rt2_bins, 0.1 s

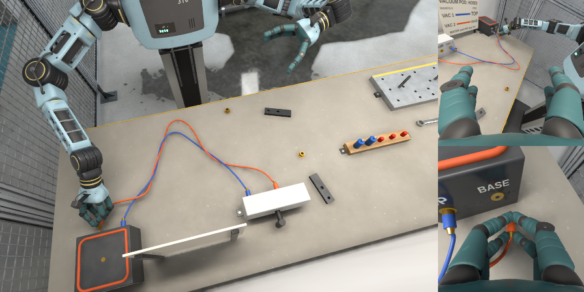R 658 -405 38, 64 -22 -74, -32 -95 1, 0, tips 19 -2 131, 19 7 132, -19 10 131, -19 -9 131. L 338 302 284, 24 -91 -35, -87 -36 34, 112, tips 19 66 131, 19 -66 131, -19 -66 131, -19 66 131. Base. Camera 888 -17 828, -44 8 -89, 24 97 -3

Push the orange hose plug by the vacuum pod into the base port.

0 127 128 131 128 126 140 254 128 128 128 128 128 128 128 128 128 128 128 128 128 128 128 128 128 128 0 128 128 128 128 128 128 128 128 128 128 128 128 128 128 128
